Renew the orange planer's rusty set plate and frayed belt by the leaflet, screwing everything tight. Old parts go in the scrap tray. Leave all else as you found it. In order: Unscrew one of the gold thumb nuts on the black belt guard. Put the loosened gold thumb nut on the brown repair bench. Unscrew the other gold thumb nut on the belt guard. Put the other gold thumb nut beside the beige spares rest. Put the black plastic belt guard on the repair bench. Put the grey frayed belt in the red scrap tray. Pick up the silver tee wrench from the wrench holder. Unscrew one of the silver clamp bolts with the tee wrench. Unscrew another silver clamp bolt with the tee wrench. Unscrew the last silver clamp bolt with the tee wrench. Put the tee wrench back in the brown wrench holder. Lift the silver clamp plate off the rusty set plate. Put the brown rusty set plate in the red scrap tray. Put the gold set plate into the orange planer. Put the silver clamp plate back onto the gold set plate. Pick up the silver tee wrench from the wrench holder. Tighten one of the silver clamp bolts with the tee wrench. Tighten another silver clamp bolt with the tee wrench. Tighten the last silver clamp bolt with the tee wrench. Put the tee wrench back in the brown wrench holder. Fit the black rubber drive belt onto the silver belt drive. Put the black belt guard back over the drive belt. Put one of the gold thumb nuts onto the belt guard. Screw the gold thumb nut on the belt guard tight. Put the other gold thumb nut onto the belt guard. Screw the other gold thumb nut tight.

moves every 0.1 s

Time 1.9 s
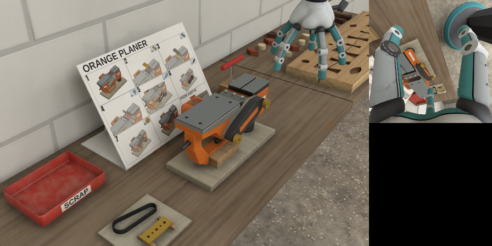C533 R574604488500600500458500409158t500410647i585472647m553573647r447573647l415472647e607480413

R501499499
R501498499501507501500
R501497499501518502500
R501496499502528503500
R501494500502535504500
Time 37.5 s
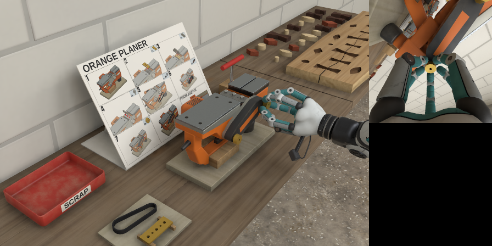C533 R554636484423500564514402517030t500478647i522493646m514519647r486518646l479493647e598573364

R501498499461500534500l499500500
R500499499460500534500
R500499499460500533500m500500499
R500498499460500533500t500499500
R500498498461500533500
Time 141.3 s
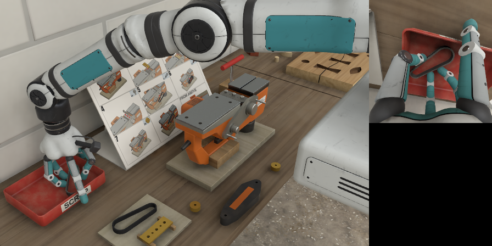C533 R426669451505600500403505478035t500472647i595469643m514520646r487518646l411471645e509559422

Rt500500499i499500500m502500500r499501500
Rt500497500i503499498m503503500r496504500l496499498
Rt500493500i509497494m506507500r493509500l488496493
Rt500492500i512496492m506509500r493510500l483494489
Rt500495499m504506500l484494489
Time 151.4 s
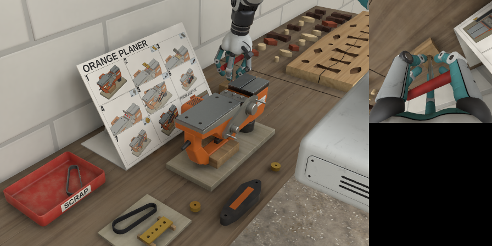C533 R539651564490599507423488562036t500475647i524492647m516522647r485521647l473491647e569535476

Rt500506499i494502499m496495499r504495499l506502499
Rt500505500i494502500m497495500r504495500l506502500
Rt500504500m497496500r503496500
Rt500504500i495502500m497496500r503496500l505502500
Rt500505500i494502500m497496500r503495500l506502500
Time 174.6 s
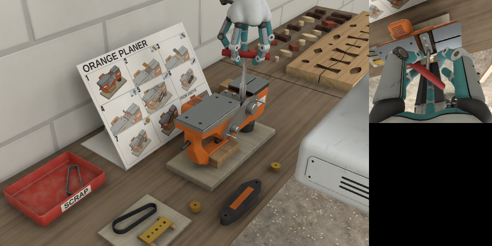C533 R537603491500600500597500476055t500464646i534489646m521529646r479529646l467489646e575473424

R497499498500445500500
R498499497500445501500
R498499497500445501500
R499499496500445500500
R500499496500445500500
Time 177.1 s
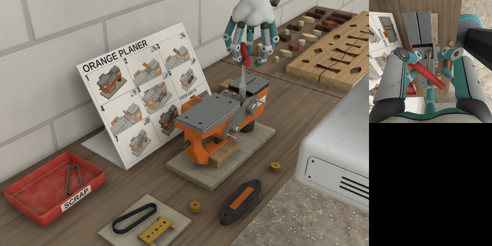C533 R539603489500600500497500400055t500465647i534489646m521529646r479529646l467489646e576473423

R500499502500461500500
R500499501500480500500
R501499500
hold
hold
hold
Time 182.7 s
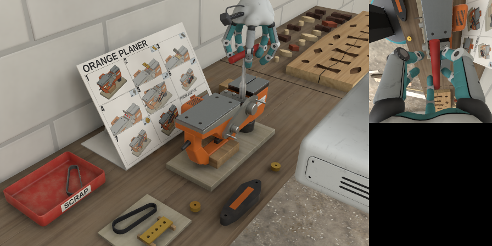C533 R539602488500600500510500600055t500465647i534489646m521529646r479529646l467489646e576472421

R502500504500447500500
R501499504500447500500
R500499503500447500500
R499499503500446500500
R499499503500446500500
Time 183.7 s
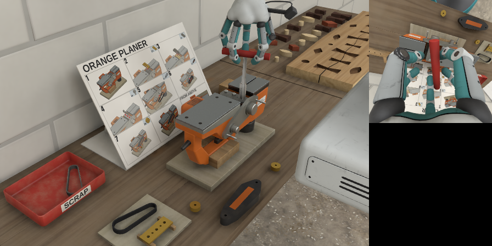C533 R537602491500600500405500470055t500465647i534489646m521529646r479529646l467489646e575473424

R497499498500446500500
R498499498500446500500
R498499498500447500500
R499499497500447500500
R499499496500447500500
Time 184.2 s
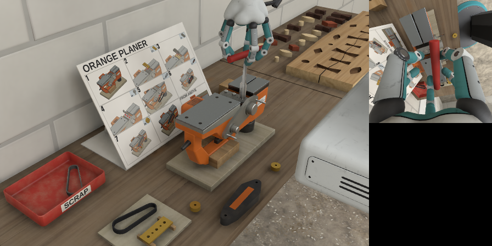C533 R535602490500600500473500404055t500465647i534489646m521529646r479529646l467489646e574473424

R500499495500449501500
R500499496500454501500
R501499497500471500500
R501500499500489500500
hold
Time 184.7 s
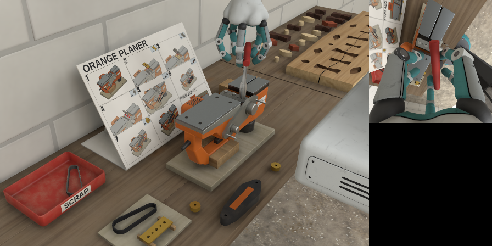C533 R535602488500600500536500407055t500465647i534489646m521529646r479529646l467489646e574473423

hold
R501480499
R501465499500502500500
R501470499501510500500
R501487499500521499500
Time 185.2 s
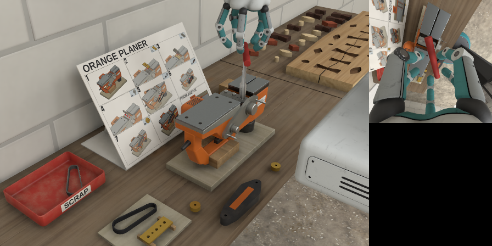C533 R535593488500600500530500405055t500465647i534489646m521529646r479529646l467489646e578471417

R500496500499535499500
R500499501500546499500
R501499501501551499500
R501499500501551499500
R501499499501551499500
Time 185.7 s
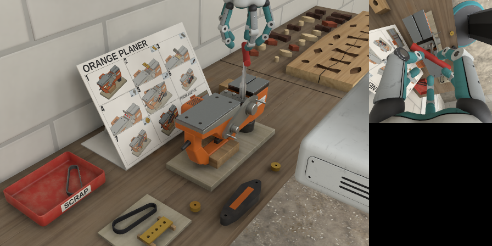C533 R535592489502600500452501412055t500465647i534489646m521529646r479529646l467489646e577471418

R501500499501552498500
R501500500501552498500
R501500500501551499500
R501500500502551499500
R501499500502552499500
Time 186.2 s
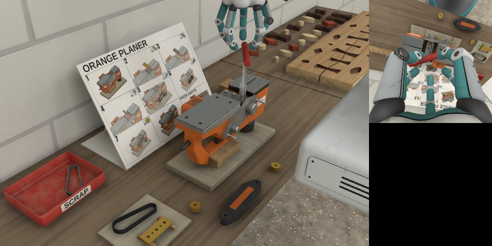C533 R535592489504600500401504489055t500465647i534489646m521529646r479529646l467489646e576471418

R500499500502552499500
R500499500502551499500
R501499500503551498500
R501499500503551498500
R501500499503552499500
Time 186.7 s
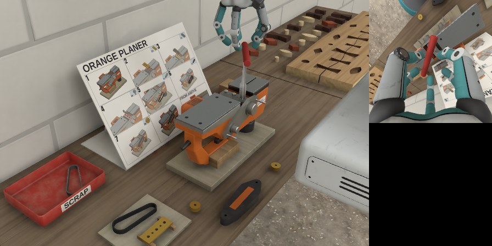C533 R534592489507600499433505574055t500465647i534489646m521529646r479529646l467489646e576471419

R501500499503552499500
R501499500503551498500
R500499500504551498500
R500500500504551498500
R501500499504551498500
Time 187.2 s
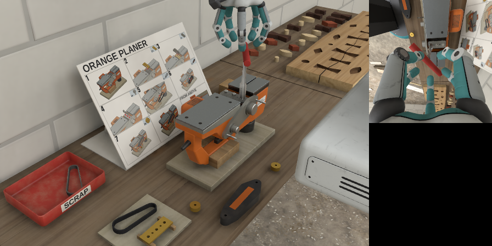C533 R534592489509600498522500597055t500465647i534489646m521529646r479529646l467489646e575472420

R502499500505551498500
R501499500505551498500
R501499500505552499500
R501499500506552499500
R501499500506551498500
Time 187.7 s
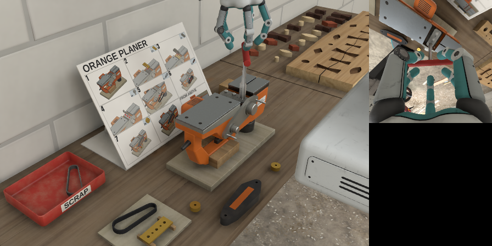C533 R534592489510599498592491538055t500465647i534489646m521529646r479529646l467489646e574472420

R501499499505551498500
R501506499504538498500
R503516499502518499500
R505526499
R506533499
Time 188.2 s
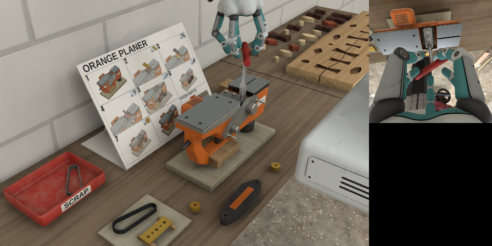C533 R535599489512599498598488485055t500465647i534489646m521529646r479529646l467489646e572474424

R507532499
R507527498
R505516498
R503506499
hold
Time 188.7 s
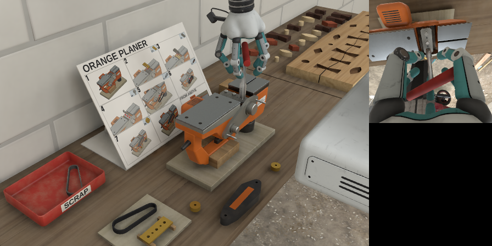C533 R537610489512599498598488485055t500465647i534489646m521529646r479529646l467489646e569477429

hold
Rt500501499
Rt500505499i497501500m498497500r502497500l503501500
Rt500505500i496501500r503496500l504501500
Rt500504500i496501500m498497500l504501500
Rt500504500i495501500m498497500r503496500l504501500
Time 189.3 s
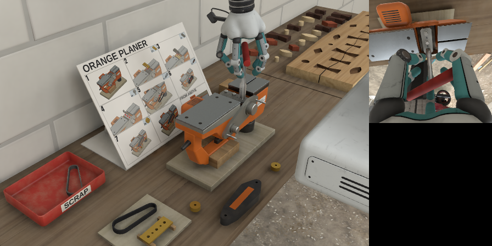C533 R537610489512599498598488485046t500470646i531490646m519526646r481525647l470490646e569477429

Rt500505500i496502500m498497500r503496500l504502500
Ri496502500m498497500r503496500l504502500
Rt500504500i495502500m498496500r503496500l504502500
Rt500505500i495501500m498496500r503496500l504501500
Ri495501500m497497500r503496500l505501500
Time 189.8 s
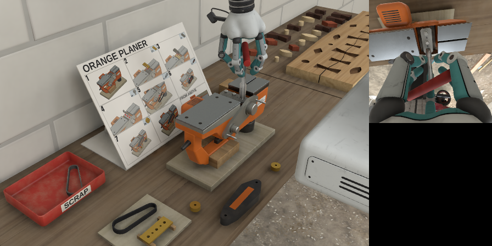C533 R537610489512599498598488485033t500478646i524492647m516521646r485520647l476492647e569477429

Rt500505500i495501500m497497500r503496500l505501500
Rt500505500i495502500m497497500r503496500l505501500
Rt500505500i495502500m497496500r503496500l505502500
Rt500505500i495502500m497496500r503496500l505502500
Rt500505500i495502500m497496500r503496500l505502500
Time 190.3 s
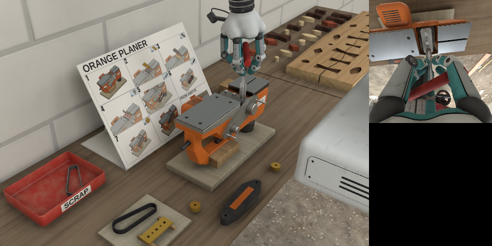C533 R537610489512599498598488485019t500485647i517494647m511516647r490514647l483494647e569477429

Rt500505500i495502500m497496500r504496500l505502500
Rt500505500i494502500m497496500r504495500l505502500
Rt500505500i494502500m497496500r504495500l505502500
Ri494502500m497496500r504495500l506502500
Rt500500499i493502500m497495500r500499499l506502500
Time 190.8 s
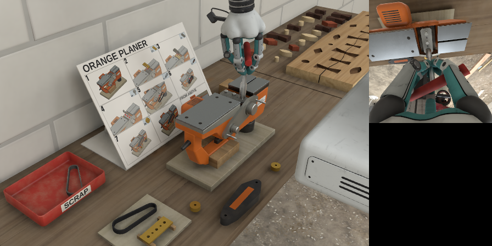C533 R537610489512599498598488485009t500490648i511497648m508511647r493510649l489497648e569477429

Ri491502501m497495500r500499498l508502501
Rt500504498i493502498m498497498r504494497l505501497
Rt500512494i483506487m492488490r511484490l516505488
Rt500519489i473509476m486480482r517476481l526508478
Rt500522486i468511471m482476477r520472475l531510474
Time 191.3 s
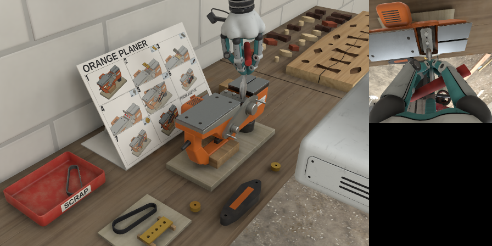C533 R537611489512599498598488485005t500492646i509497649m507509646r494509648l491497647e569477429

Rt500521486l529510476
Ri470510475r520473475l528510477
Rm483476478r520472474
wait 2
R501499500500488500500
R501499499500469500500
R501498498501454500500
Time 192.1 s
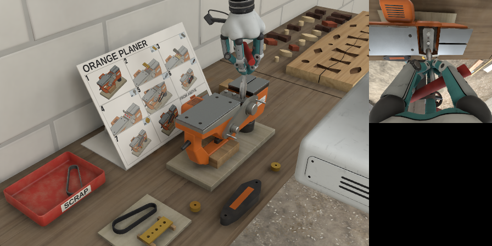C533 R537611489512599499599488498004t500492646i509497648m507509646r494509648l491497647e569476428

R501498499501447500500t500521485m482477478r520472473l527510478
R502499499500447500500
R502499499500449500500i471509477
R502498499500451500500
R502498499500452500500
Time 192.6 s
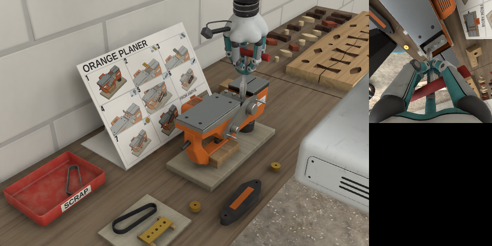C533 R537611488507599510553488584004t500492646i509497648m507509646r494509648l491497647e572474424

R502499500500454500500r521471472l526510479
R502499500500456500500
R502498500500458500500
R502498500500459500500
R502499500500459500500
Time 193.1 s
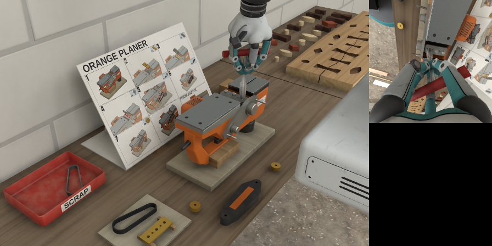C533 R537611488497599512476488596004t500492646i509497648m507509646r494509648l491497647e574473422

R502499500500459500500t501522484i472510478r521471471l525510480
R502498500500462500500
R502498500500468500500
R501499500500473500500
R501499499500476500500
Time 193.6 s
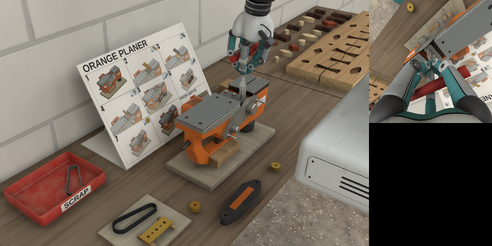C533 R537611489491599507423488563004t500492646i509497648m507509646r494509648l491497647e576473424

R501498499500477500500t501522484i473509479r522471470l525510481
R502498500500477500500
R502498500500476500500
R501498500500476500500
R501498500500477501500
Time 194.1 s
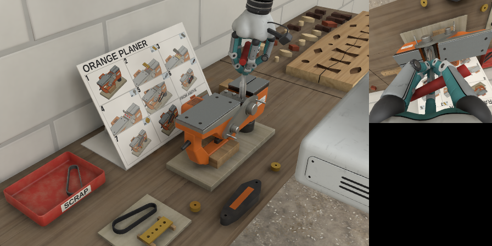C533 R537610488488599503404488525004t500492646i509497648m507509646r494509648l491498647e576474425

R501498500501477501500
R501498500501477500500t501523484i473510479r522470469l524509482
R501498500500476500500
R501499500500476500500t501523483
R501499500500477500500
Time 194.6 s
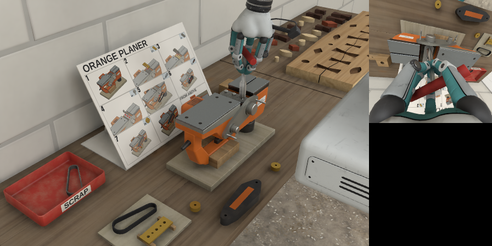C533 R537610489488599498402487486004t500492646i509497648m507509646r494509648l491498647e576474427

R501499500500477500500
R501498499500477500500
R501498500500477500500t501523483i474510480r523469468l523509483
R501499500500477500500t501523483
R501499500500480500500t501523483r523469467
